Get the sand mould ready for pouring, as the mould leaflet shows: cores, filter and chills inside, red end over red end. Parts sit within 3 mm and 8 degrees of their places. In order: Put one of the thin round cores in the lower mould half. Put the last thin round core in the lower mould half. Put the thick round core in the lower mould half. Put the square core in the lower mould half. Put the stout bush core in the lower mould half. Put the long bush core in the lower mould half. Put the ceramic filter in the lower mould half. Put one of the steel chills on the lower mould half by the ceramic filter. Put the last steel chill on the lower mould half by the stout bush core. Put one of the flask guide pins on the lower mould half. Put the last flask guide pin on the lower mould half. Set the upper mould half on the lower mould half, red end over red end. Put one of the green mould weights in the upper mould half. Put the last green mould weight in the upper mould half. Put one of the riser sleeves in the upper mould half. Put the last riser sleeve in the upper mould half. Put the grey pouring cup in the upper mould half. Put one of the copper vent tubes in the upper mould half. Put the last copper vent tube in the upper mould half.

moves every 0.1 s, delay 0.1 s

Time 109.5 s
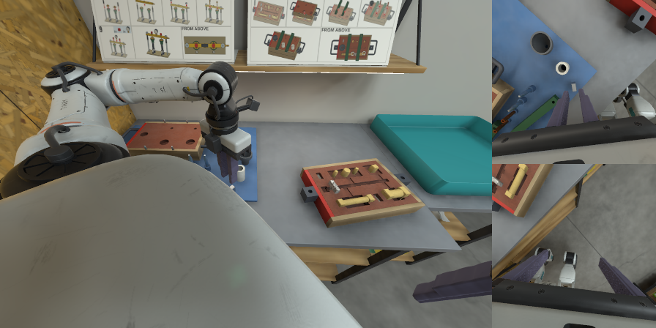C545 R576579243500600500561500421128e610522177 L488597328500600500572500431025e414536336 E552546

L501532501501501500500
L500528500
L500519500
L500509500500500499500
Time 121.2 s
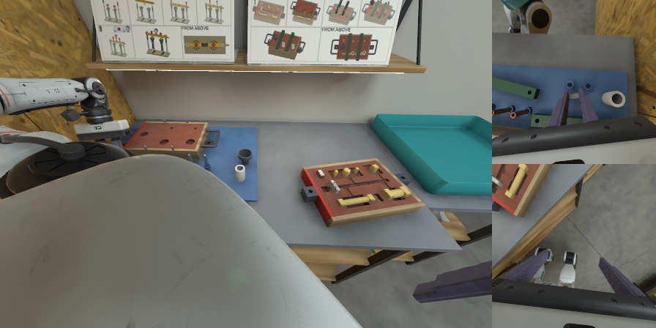C545 R576579243500600500561500421128e610521176 L393607343507592460402500482025e387525298 E552546

L533471496500493499500
L544476494500491499500
L550483493499489499500
L554490493499488499500
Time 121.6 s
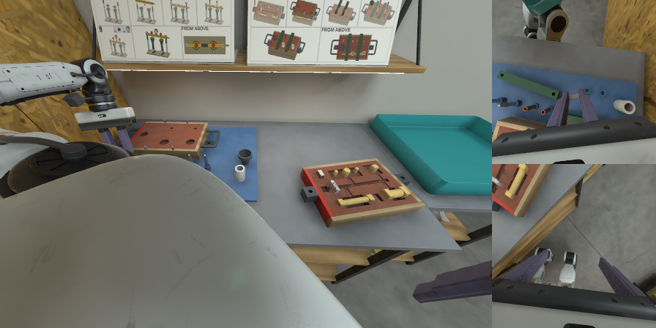C545 R576579243500600500561500421128e610521177 L408597341511592462404500471025e386522294 E552546

L555494493499488499500
L556497493500488499500
L556498493500488499500
L556498493500488499500e502503509
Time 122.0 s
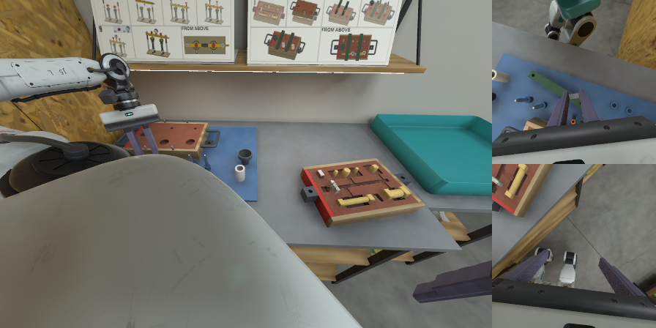C545 R576579243500600500561500421128e610521177 L431594338517592464411499455025e387521295 E552546

L555499493499488499500e503505513
L555499494500489499500e505504517
L556498494500489499500e506503519
L556498493500488499500e508505522
